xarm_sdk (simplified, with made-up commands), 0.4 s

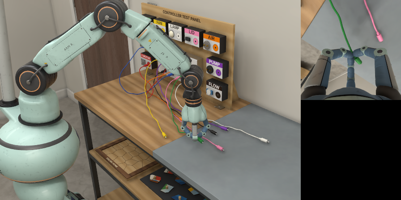R 373 -427 62, 0 -3 -100, 30 -95 3, 0, tips 0 -1 131, 10 9 131, -8 5 130. Base. Camera -433 -1264 828, 53 72 -45, 79 -62 -7
arm.set_servo_cartesian([373.2, -427.0, 61.6, 178.1, 0.5, 17.5])
arm.set_gripper_position(1)
arm.move_thumb(0.0, -1.2, 130.7)
arm.move_index(10.1, 8.5, 131.1)
arm.move_middle(-8.4, 5.0, 130.1)
base.move(0.0, 0.0, 0.0)

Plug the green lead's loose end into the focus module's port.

arm.set_servo_cartesian([409.6, -319.1, 98.4, 176.2, 1.5, 33.3])
arm.set_gripper_position(28)
arm.move_thumb(0.0, 12.9, 118.8)
arm.move_index(-9.1, -5.5, 113.2)
arm.move_middle(8.7, -5.0, 114.2)
base.move(0.1, -0.1, 0.0)
